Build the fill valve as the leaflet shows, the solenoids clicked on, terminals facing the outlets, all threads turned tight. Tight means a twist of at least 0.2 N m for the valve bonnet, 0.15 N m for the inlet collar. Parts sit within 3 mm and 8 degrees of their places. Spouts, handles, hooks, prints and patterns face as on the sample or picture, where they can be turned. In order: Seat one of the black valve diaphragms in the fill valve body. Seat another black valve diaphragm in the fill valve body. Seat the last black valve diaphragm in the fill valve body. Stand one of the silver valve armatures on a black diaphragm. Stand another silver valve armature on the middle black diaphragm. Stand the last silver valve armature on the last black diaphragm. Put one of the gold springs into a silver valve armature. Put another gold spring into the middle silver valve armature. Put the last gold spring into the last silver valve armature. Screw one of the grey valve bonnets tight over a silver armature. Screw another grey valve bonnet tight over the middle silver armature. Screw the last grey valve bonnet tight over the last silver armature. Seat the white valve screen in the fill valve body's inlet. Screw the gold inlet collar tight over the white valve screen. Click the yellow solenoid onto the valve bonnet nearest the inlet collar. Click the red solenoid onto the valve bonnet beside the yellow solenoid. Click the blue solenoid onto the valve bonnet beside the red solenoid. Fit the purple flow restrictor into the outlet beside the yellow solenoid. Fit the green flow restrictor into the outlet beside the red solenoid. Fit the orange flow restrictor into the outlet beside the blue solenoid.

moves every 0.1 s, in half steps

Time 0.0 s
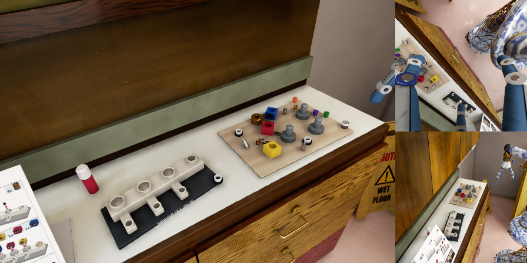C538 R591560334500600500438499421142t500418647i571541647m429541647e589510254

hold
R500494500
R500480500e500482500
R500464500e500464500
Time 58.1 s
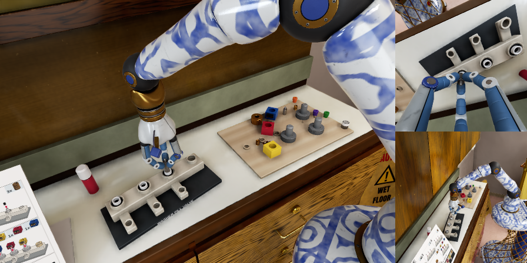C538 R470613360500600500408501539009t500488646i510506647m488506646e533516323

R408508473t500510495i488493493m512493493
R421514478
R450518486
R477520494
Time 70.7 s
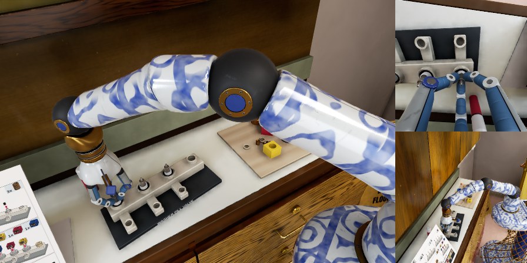C538 R436624344500600500400500494009t500488646i511506647m489506646e512541322

Rt500502499i497498498m503498498
R500500500500498500500t500499500i501500500m499500500
Rt500499500i501501500m499501500
R500498500t500498500i501501500m499501500
R500488500t500498500i502501500m498501500
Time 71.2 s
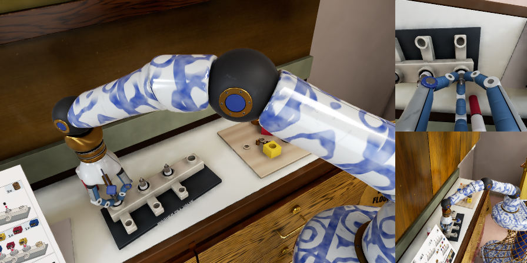C538 R436624344500600500400500493013t500486647i513508647m487507647e512541322

R502474501t500497500i503502500m497502500
R504456501
R511446504i502501500
R534452518t500498500i502501500m498501500
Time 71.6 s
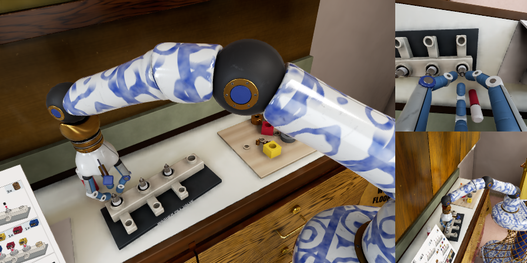C538 R437617345500600500400500493018t500484647i515509647m485508647e514537322

R560462534t500498500m499501500
R578478543500502500500
R585492547
R591498549499502497500
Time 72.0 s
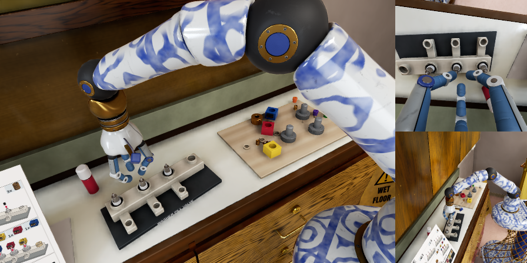C538 R453611354499600500400499493022t500482647i517510647m484509647e526524324

R593502550499504497500
R591504549
R590504551501502498500
R590504551501504498500
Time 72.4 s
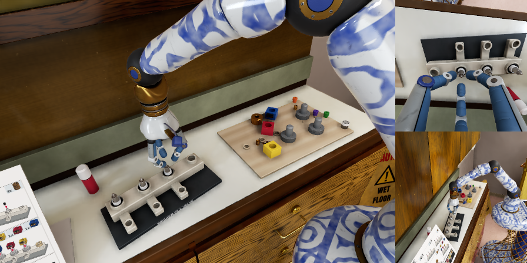C538 R471611363499600500400499495022t500482647i517510647m484509647e537515327

R593504550
R591504549
R590504551500504500500
R590504551
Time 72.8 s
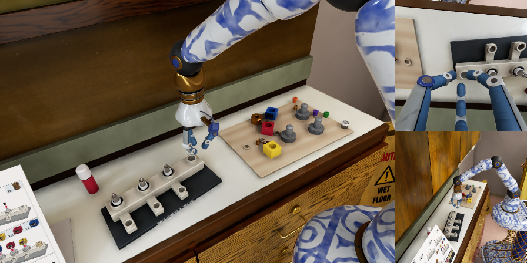C538 R493613376499600500400499498022t500481647i517510647m484509647e547510330

R591504549499504497500
R593504550
R592506552501502498500
R591506549
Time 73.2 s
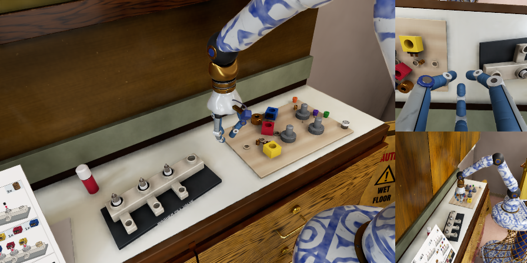C538 R513614387500600500400500500022t500481647i517510647m484509647e556508333

R589508549501502498500
R587516548500504500500
R580528543
R564542535501502498500
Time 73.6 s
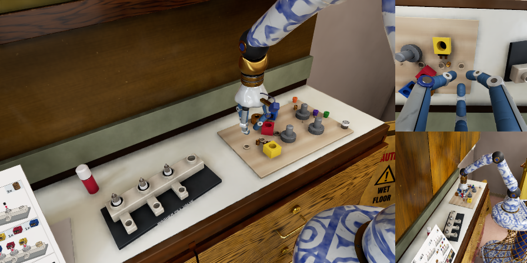C538 R532618397499600499400499502022t500481647i517510647m484509647e562508338

R546552527
R525546513e492516523
R509530503e489510513
R502514501
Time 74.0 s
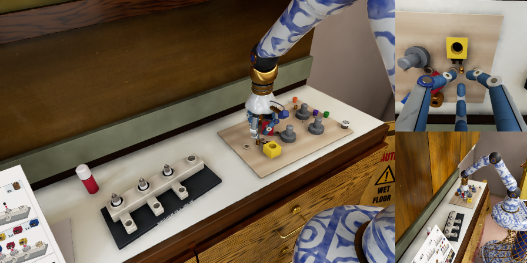C538 R539627401500600500400500502022t500481647i517510647m484509647e561512343

hold
R500500500
hold
hold
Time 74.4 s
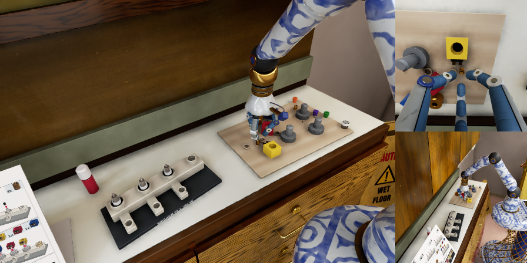C538 R539628401500600500400500503022t500481647i517510647m484509647e561512343

hold
R500506500
R499514497
R499524497
R498528499
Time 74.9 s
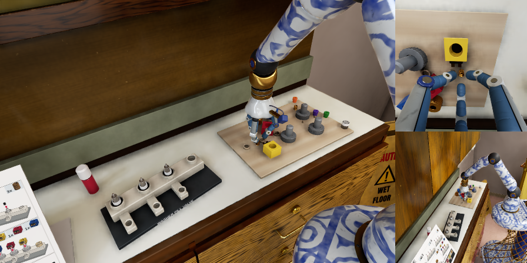C538 R538631401500600500400500503022t500481647i517510647m484509647e560513345

R500524500500502500500
R500516500t500503500i497498500m503498500
R500508500t500505500i495497500m504497500
Rt500505500m505497500
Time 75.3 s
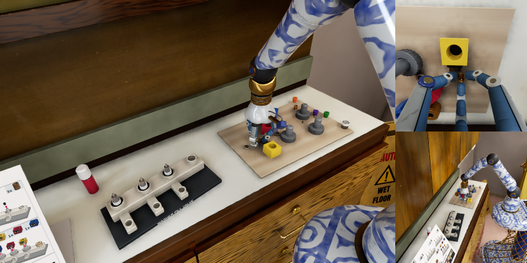C538 R538635401500600500400500503017t500484647i515509647m486508647e559515347

R500500500500498500500t500505500i495497500m505497500
Rt500505500i495497500m505497500
Rt500501499i498499499m501499499
Rt500503498i494497497m505497497
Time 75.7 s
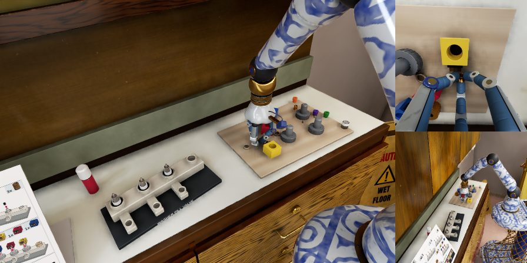C538 R538635401500600500400500503010t500488647i512507648m489506648e559515347

R500498500t500507496i490494494m509495494
R500488500t500509495i488493492m512494493
R501474498i489493493
R501448498t500508496
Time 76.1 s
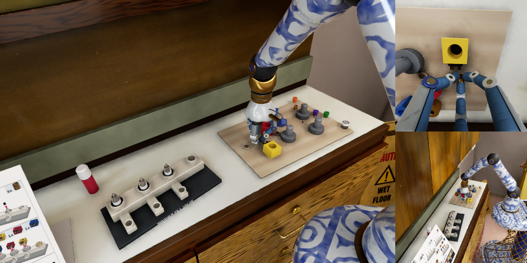C538 R538632400500600500400500503008t500488646i510506647m489506646e560514345

R498426499
R484422492
R464432483
R436450471500500500500
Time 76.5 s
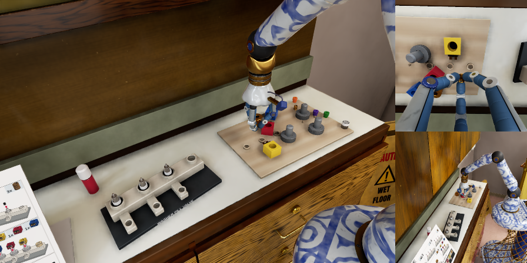C538 R535616398500600500400500503008t500488646i511506647m489506646e562508337

R416468462
R405484456
R402494454
R400500454
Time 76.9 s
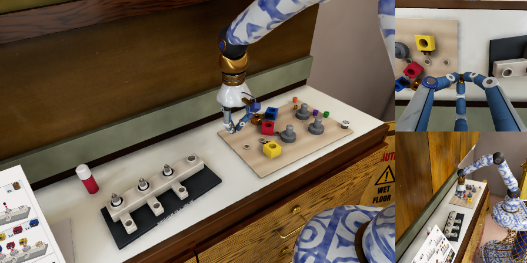C538 R515612389501600500400501503008t500488646i511506647m489506646e556508333

R398500453
R402500452499498502500
R402500454
R402500454
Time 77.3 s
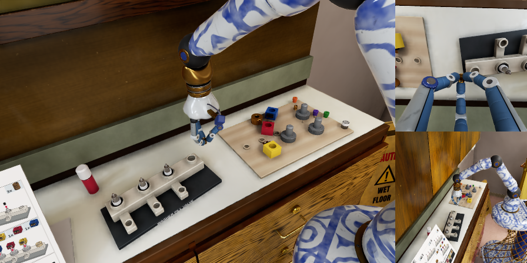C538 R493612379500600500400500502008t500488646i511506647m489506646e546511331

R402500454
R407500456
R417500460
R442500471
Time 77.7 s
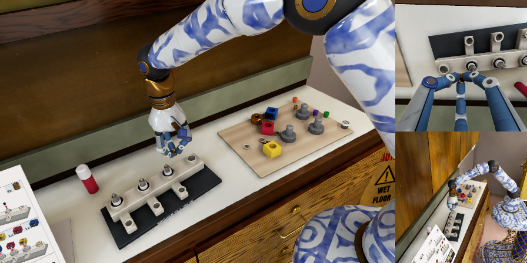C538 R475612370501600500400501502008t500488646i511506647m489506646e535517329

R466500483
R484500492
hold
hold
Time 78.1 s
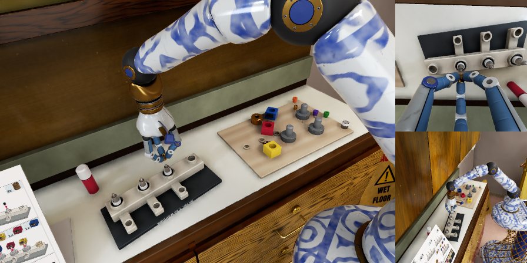C538 R468612367500600500400500502008t500488646i511506647m489506646e533519329

hold
hold
R501510503
R501522503
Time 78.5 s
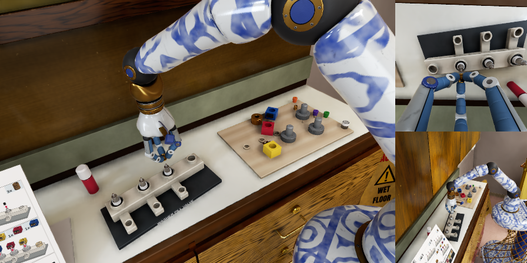C538 R468612367500600500400500502008t500488646i511506647m489506646e533519329

R502526501
R503524499
R502520501
R500516500
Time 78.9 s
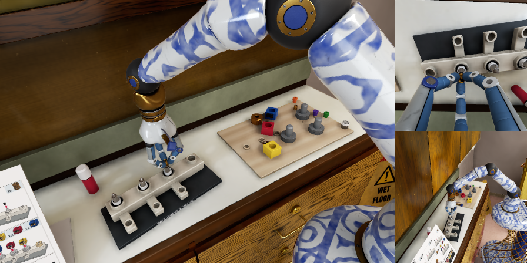C538 R468618367500600500400500502008t500488646i511506647m489506646e531521330

R500508500
hold
hold
R500500500
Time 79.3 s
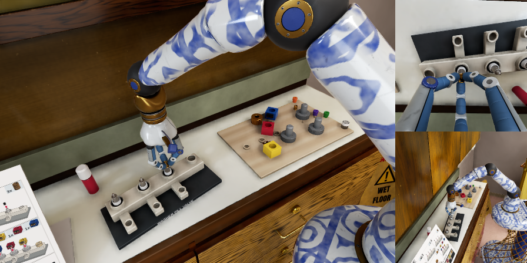C538 R468619367500600500400500502008t500488646i511506647m489506646e531521330

Rt500506498i491496496m509496496
Rt500502500i497498499m503499499
Rt500499500i501500500m499500500
R500500500500498500500i501500500m499501500
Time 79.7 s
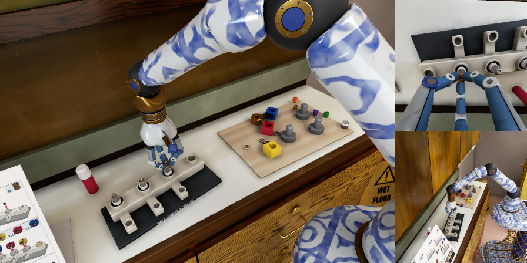C538 R468619367500600500400500502011t500487647i512507647m488506647e531521330

R500498500t500498499i502501499m498501499
R500488500t500498499
R502474501t500497500i503502500m497502500
R512460508500502500500
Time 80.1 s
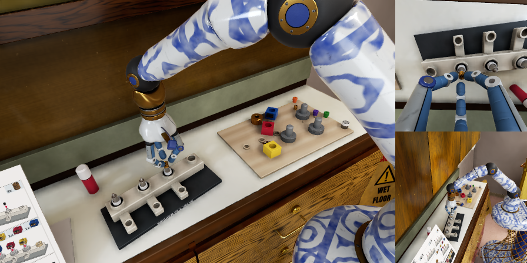C538 R468615367500600500400500501016t500484646i514508647m486507646e532520330

R527454518500504500500t500497500i503502500
R553462536500506500500t500498500m498501500
R574476550500510500500t500498500m499501500
R584490557498512499500
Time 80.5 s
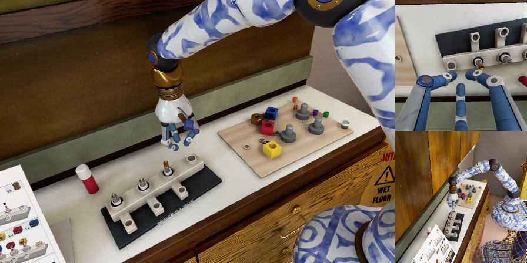C538 R481608376499600500400499507021t500482646i516509646m484509646e540515330

R585500560499512497500
R585504560501514498500
R587504559500516500500
R589502559500516500500
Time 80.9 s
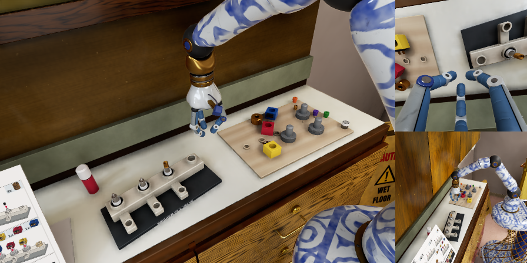C538 R500609389499600500402499518021t500481646i516509646m484509646e548512334

R589502561501516498500
R587504561501518498500
R585504560500518500500
R585504558500518500500
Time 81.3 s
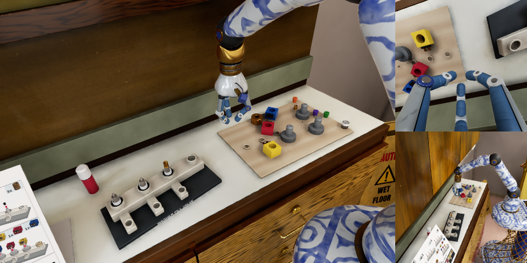C538 R519610402499600500405499531021t500481646i516509646m484509646e554511339

R587504559501518498500
R587504559501518498500e517510525
R587504559500518500500
R585504560500518500500
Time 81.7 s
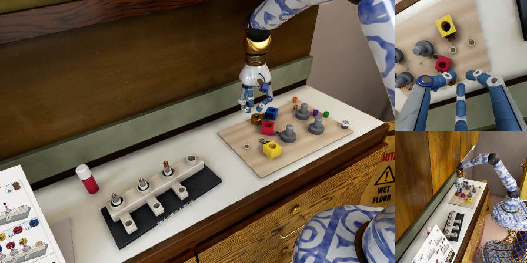C538 R535611414499600499409500542021t500481646i516509646m484509646e559513344

R589504561501518498500
R587504559501518498500
R585504558503518499500
R587504559502516501500
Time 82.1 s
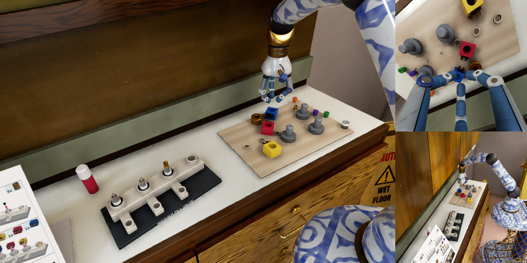C538 R555612427500600500416500554021t500481646i516509646m484509646e565518353

R587504559500514500500
R585508558500514500500
R582512557503512499500
R577520553503510499500
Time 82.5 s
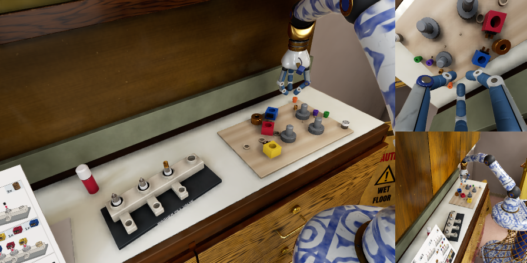C538 R576614441500600499423500564021t500481646i516509646m484509646e572527363

R569532546500510500500
R546550531
R520558516503504499500
R505548504
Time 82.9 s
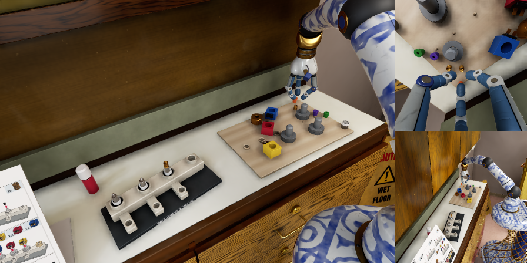C538 R584625447500600499426500567021t500481646i516509646m484509646e577536371

R502532501
R500516500
hold
hold
